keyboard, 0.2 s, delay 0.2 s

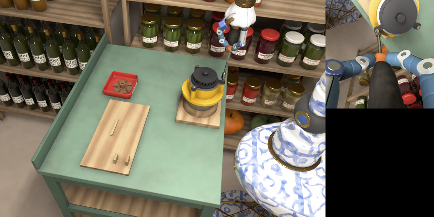R 243 551 799, -1 100 8, -26 -8 96, 18, tips 0 -14 146, 16 9 145, -16 9 146. Base. Camera 879, 2 73 68, 100 -3 0

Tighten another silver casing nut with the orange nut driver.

> d1 w1 q26 x15
